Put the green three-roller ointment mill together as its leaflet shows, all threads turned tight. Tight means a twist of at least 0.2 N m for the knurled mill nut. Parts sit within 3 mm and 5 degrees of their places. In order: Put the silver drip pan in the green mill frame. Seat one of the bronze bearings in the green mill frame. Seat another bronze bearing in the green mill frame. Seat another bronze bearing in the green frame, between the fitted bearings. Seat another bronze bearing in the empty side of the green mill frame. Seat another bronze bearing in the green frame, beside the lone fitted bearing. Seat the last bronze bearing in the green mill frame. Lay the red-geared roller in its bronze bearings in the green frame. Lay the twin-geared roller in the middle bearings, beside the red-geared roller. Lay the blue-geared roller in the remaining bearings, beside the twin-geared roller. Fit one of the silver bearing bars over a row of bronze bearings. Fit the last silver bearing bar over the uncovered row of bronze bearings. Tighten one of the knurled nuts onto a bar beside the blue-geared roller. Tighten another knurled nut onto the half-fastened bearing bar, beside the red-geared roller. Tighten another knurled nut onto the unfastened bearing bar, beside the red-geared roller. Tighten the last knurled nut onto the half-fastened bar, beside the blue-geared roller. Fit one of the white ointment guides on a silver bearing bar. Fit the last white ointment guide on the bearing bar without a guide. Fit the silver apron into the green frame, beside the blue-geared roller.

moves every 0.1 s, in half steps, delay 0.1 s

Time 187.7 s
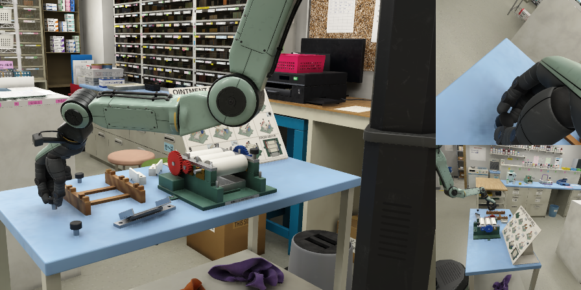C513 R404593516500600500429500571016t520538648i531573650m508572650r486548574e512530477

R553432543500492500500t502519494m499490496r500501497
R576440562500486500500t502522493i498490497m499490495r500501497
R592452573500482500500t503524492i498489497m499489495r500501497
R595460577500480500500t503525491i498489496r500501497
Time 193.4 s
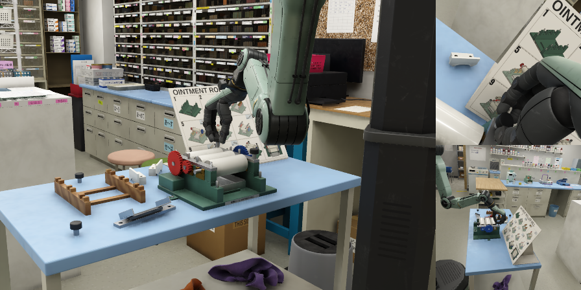C513 R501574595500600500438500579015t518538648i531572649m508572649r486552567e536544494

R501500498495500497500t500499500i500501500m500501500
R501498498489500493500
R501498496487500488500t500499500
R508498492483500487500t500499500i500500499m500500499
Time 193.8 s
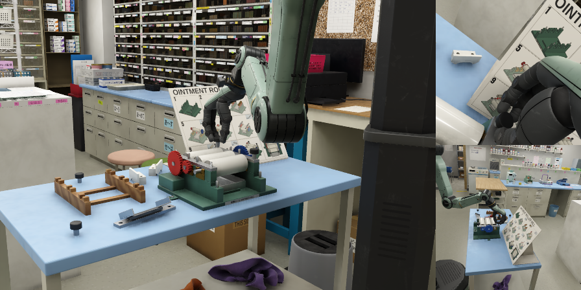C513 R502573595505600494438508578019t518537648i532576650m508575650r486552567e534542498

R522498487483500487500t500497500i500501499m500501499
R553500489486500490500t500494500i499504499m500505499r500499503
R569502498489500493500t501494500i498501499m500504498r500499506
R514506518r500499507
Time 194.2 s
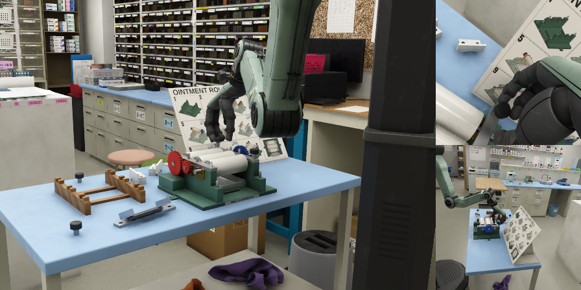C513 R509572595511598485439519577039t518532648i534598651m508581649r486551570e535541503

R442508524i495483498m500502500r500499507
R423504471i498488498m500500501r500499506
R447500421i499495500r500498505
R497498456501500498500i501500501
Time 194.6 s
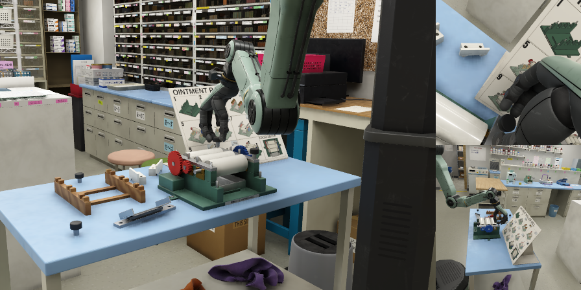C513 R498573589513598483440521577033t519530648i530579649m508585650r487549578e532542500

R544498520i501503501
R580500540
R593504533m498490498
R527506532m499486497
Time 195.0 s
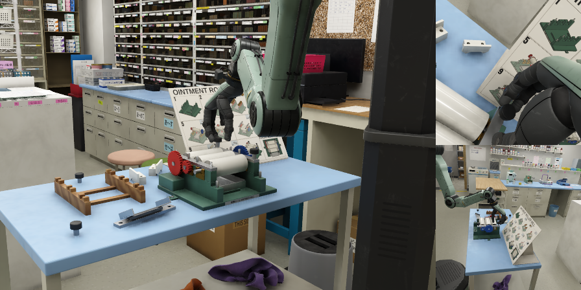C513 R508572595512598484438520576042t519530648i534598651m508585650r487548580e535541504

R448508523i496482498m500496499
R425500470i499489499m500501500
R447500421i499495500
R496502460i500501500
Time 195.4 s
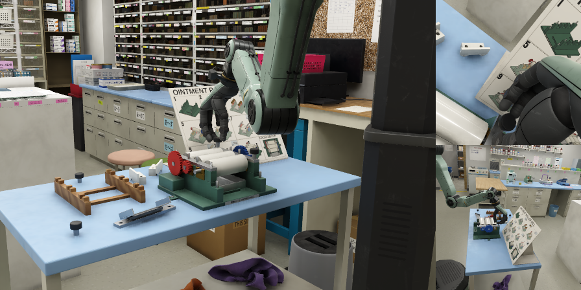C513 R498573589513598483440521577033t519530648i530579650m508585650r487548580e532542501

R546500523
R582498541
R591504531m497490498
R525508530m498487498
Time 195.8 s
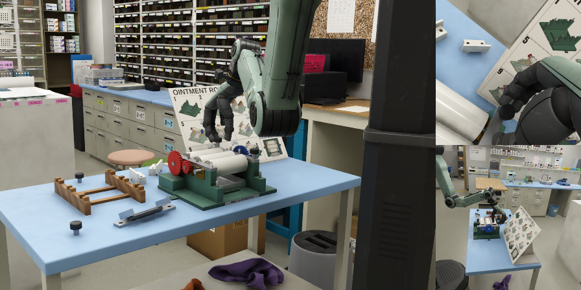C513 R508572594512598484439520576042t519530648i534598651m508585650r487548580e535541504

R448508523i496482499m500497500
R425500470i499488499
R449500422i500495500m501502500
R498500460i501501500
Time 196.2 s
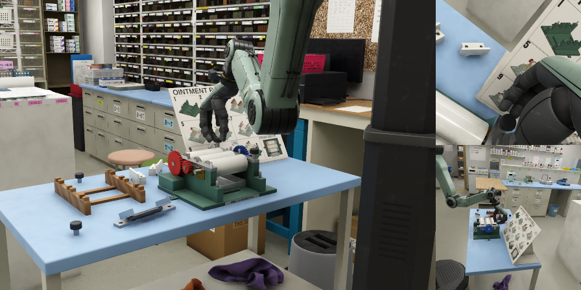C513 R498573589513598483440521577033t519530648i530578649m508585651r487548580e532542500

R546500523i501504500
R580498542
R593504533m497490498
R525506530i497494500m498486497
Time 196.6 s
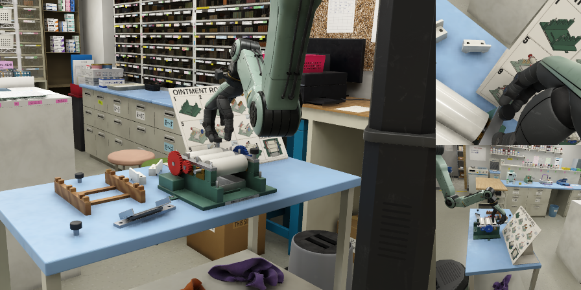C513 R506572593512598484438520576042t519530648i535595651m509588651r487548580e533541503

R448508523i495482499m499497500
R425500470i498488498
R449500422i499495499m500502500
R498500460i501501500
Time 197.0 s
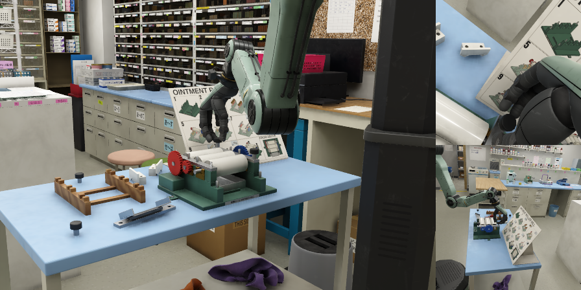C513 R498573589513598483440521577033t519530648i530579649m508585651r487548580e532542500

R546500523
R582498543i501503501
R594504534m498491498
R527506532m499487498
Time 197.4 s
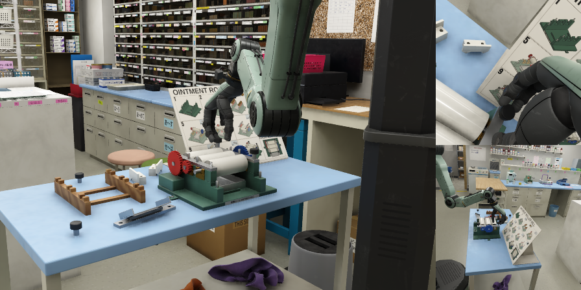C513 R508572594512598484438520576043t519530648i535599651m508585650r486548580e535541504

R450508526i495481498m500496500
R425500470i498487498m500500501
R449500422i499495499
R499500458i500501500
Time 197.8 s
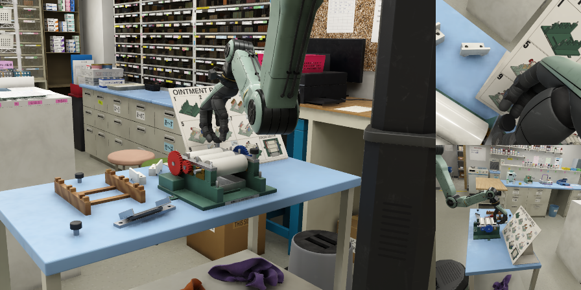C513 R498573589513598483440521577033t519530648i530579649m508585651r486548580e532542500

R546500523i501504501m500498499
R582498543
R594504536m497491497
R527508532m498486497
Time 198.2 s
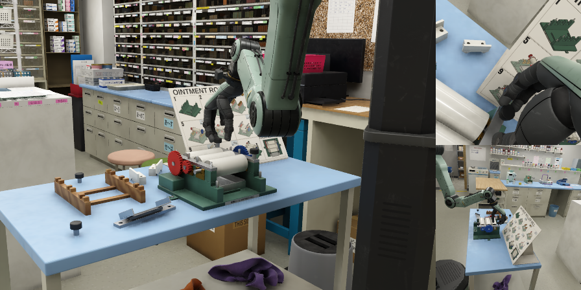C513 R508572594512598484438520576043t519530648i535599651m508585650r486548580e535541504

R450508526i495481498m499496499
R427500470i498487498m500500501
R449498422i499495499
R498500460i500501500
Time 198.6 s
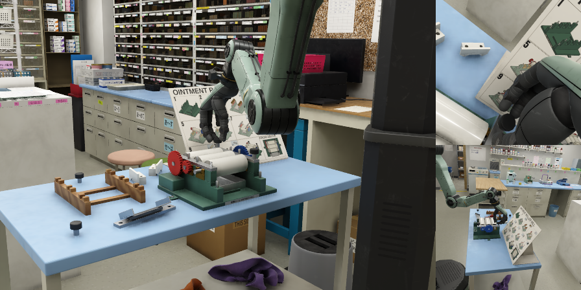C513 R498573589513598483440521577033t519530648i530579649m508585651r486548580e532542500

R546500523i501504501m500497499
R580498540
R593504533
R527508532m498486497
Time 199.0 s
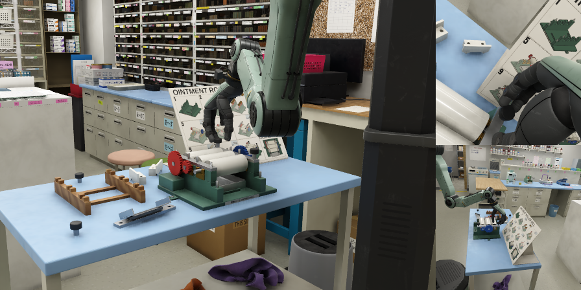C513 R508572594512598484438520576043t519530648i535598652m508585650r486548580e535541504

R451510526i495481498m500496499
R425500471i498487498m501500500
R446498423i499495499m500502501
R498500462i500501500m500502500
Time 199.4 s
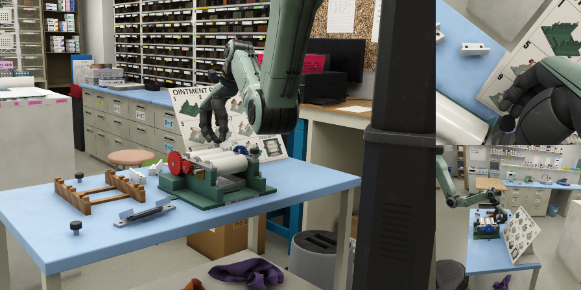C513 R498573589513598483440521577032t519530648i530579649m509583650r486548580e532542501

R547500525i501504501
R579498544
R590504535m498491498
R527506532m498487497
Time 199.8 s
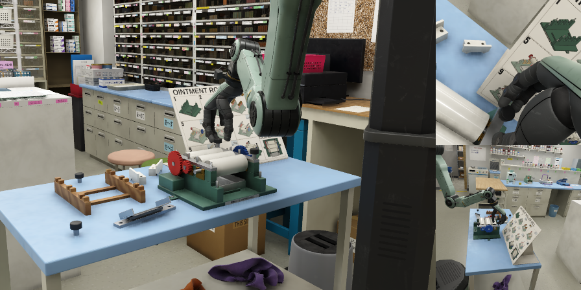C513 R507572594512598484438520576042t519530648i537598652m508585650r486548580e534541504

R455506529i494483498m499496500
R433500474i497486497m500500501
R450498422i499496499
R496500460i500501500
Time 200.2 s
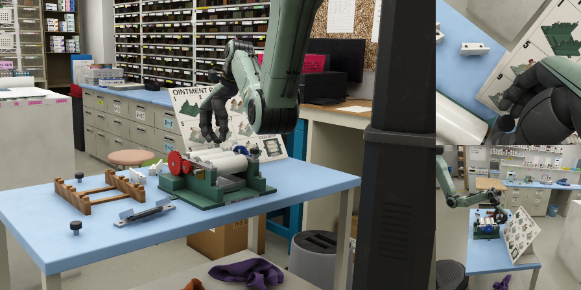C513 R498573589513598483440521577033t519530648i530579649m508585651r486548580e532541501

R544500522m500498499
R580498542
R600500544
R557506542m496485496
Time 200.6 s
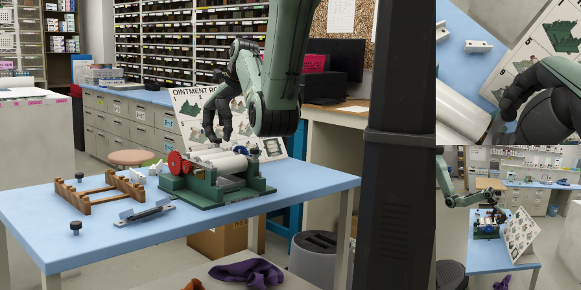C513 R506572593512598483437520575043t519530648i538594651m509591652r486548580e534541503

R510506548501502496500i493487499m499488497
R466506518502478501500i495484498m500498499
R449504488504458501500i499496500m500501501
R461504483504468501500i500501500
